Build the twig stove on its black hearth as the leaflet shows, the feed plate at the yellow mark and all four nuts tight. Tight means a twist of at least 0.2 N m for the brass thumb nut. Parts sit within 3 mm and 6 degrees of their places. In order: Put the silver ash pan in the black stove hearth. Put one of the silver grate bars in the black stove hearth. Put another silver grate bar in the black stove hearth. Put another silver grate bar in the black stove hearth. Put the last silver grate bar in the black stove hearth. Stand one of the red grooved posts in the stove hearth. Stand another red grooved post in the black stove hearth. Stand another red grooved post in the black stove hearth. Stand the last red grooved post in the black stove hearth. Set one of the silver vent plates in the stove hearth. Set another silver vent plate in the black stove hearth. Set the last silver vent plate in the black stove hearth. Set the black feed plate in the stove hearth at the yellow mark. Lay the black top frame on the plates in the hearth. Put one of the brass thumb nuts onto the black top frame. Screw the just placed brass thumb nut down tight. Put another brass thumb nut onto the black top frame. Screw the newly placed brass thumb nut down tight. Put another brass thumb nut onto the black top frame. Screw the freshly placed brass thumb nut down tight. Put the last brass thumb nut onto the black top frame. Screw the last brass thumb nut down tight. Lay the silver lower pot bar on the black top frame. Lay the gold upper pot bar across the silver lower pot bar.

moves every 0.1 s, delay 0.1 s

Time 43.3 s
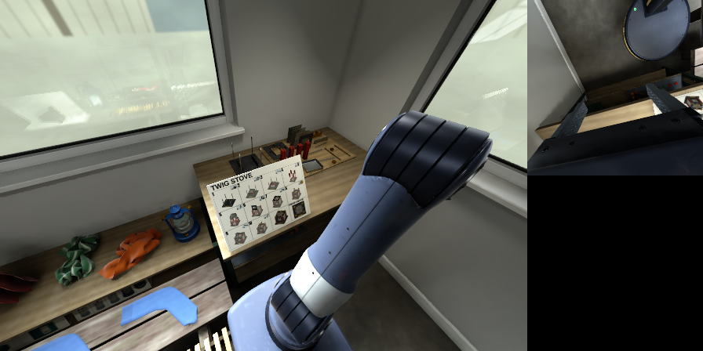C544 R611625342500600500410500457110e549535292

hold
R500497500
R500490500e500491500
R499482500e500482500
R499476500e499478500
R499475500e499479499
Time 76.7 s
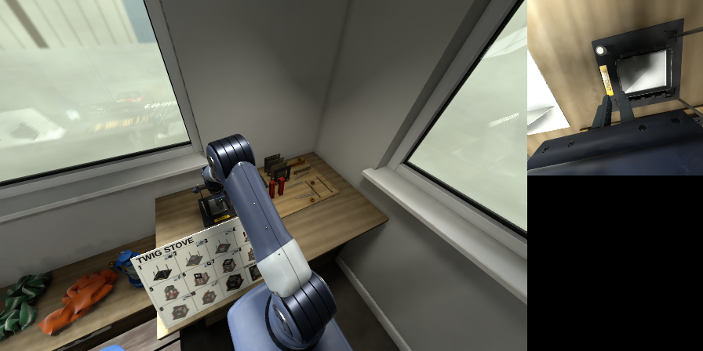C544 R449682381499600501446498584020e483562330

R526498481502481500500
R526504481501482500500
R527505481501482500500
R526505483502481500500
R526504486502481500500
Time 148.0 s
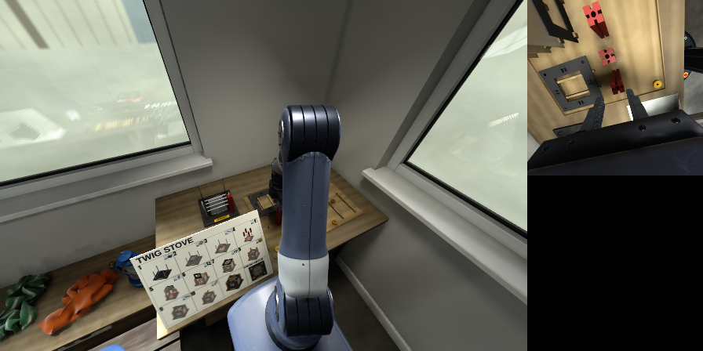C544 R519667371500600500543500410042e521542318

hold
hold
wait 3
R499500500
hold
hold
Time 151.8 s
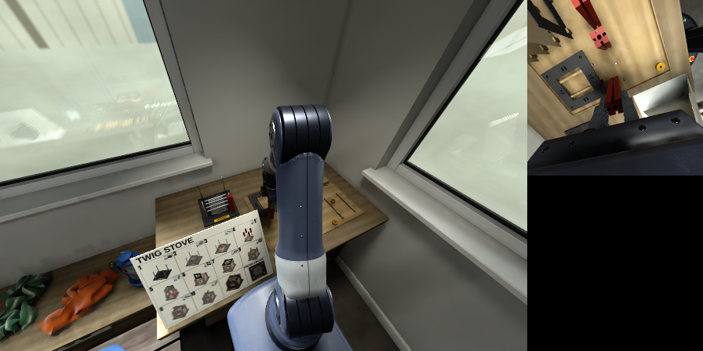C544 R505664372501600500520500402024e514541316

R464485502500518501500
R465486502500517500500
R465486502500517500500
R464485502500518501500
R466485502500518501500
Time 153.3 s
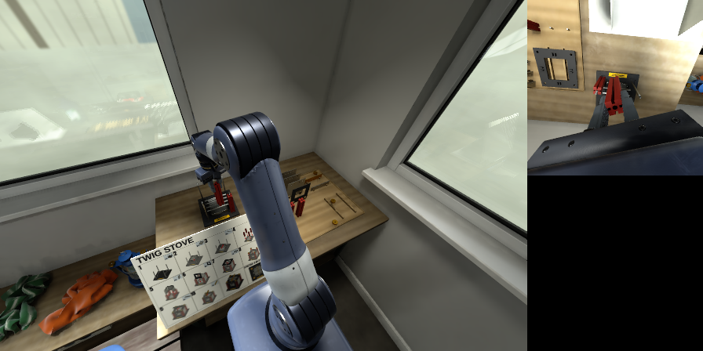C544 R446641376501600500427501432024e491545314

R466485502500517501500
R467486501500517501500
R472490501500515501500
R479495501500511500500
R488504501500507500500
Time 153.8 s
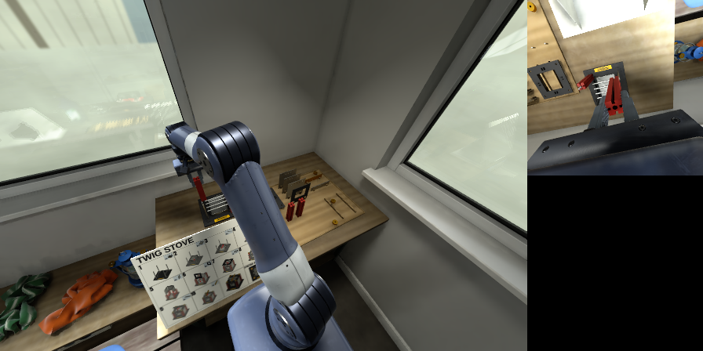C544 R429636377501600500410500456024e483551316

R495510500
R500508499
hold
hold
hold
hold
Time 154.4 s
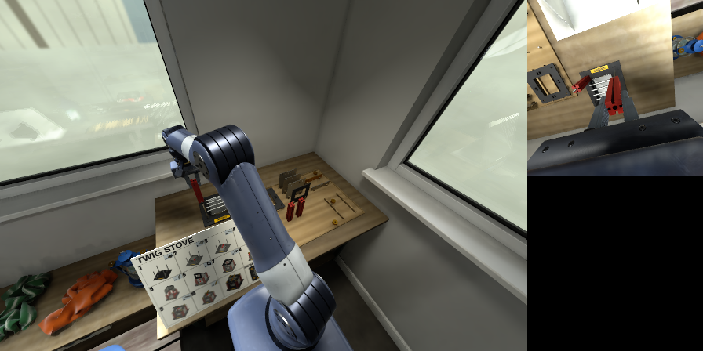C544 R428639377500600500409500458024e482552317

hold
R503498499
hold
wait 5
R501502499
R501505498
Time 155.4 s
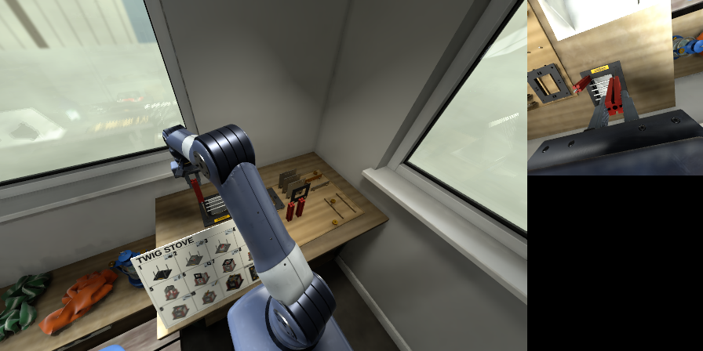C544 R428639377500600500409500458024e482552317

R501506499
R501505499
hold
R502500499
hold
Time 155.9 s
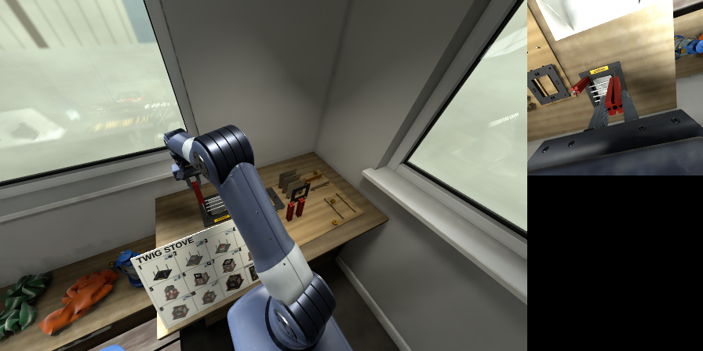C544 R428642377500600500409500458024e481553317

hold
R501505500
R501514500
R501525499
R501533499
R501536499
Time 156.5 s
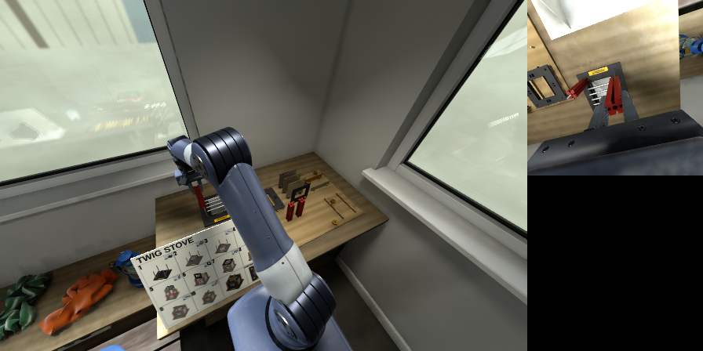C544 R428653377501600500409500458024e479556320

R502537499
R502536499
R501535500
R501533500
R501526499
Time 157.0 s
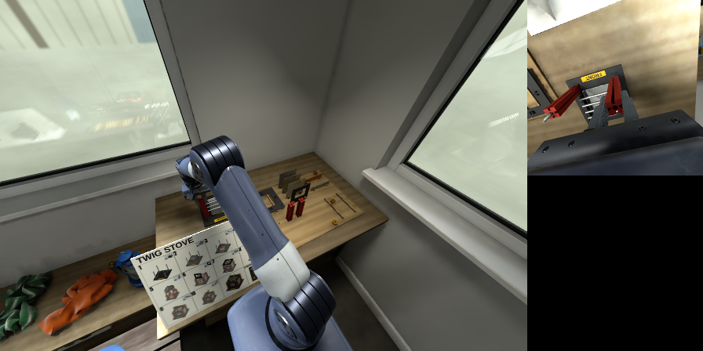C544 R428671376501600500409500458024e475562324

R501517499
R501509499
R501503499
hold
hold
R501502499500500500512
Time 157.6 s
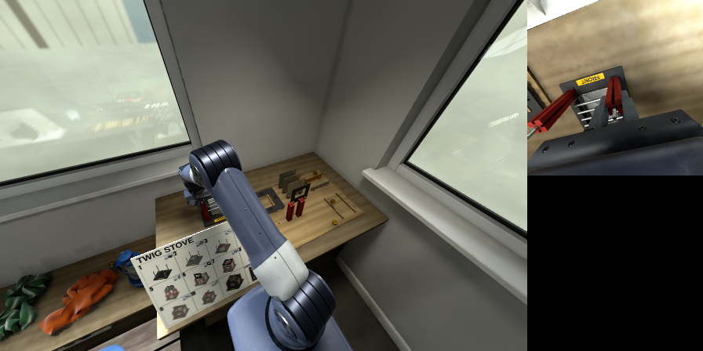C544 R428678376500600500409500458024e473567327

hold
hold
R502498500
hold
hold
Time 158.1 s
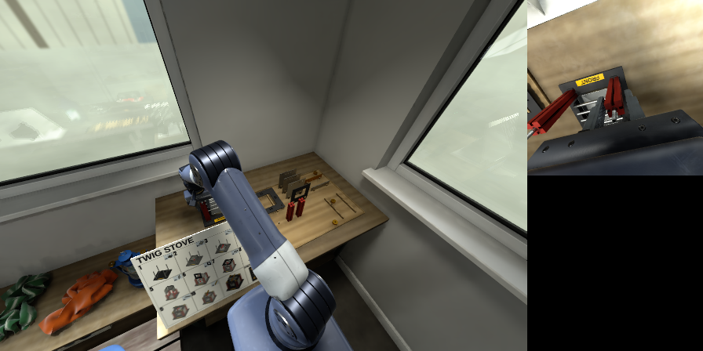C544 R428679376501600500409500458036e473567327

hold
R501491499
R501480499
R502467499
R506458499500498500500
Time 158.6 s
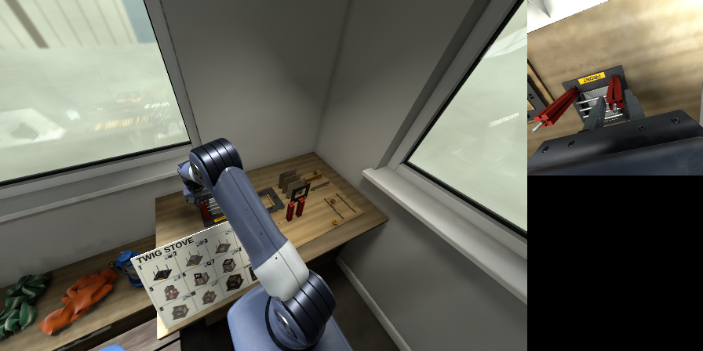C544 R429671376501600500409500458036e475563324

R517459500500493500500
R528469500500489500506
R536485500500485500500
R542496500500483500500
R543503500500482500500
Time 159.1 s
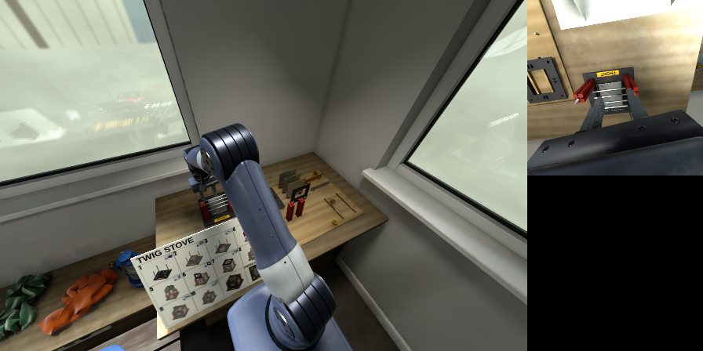C544 R444658377500600500421500438042e486551320

R543504500500482500500
R543504500500482500500
R545504500500481500500
R543503500500481499500
R544504500500481499500
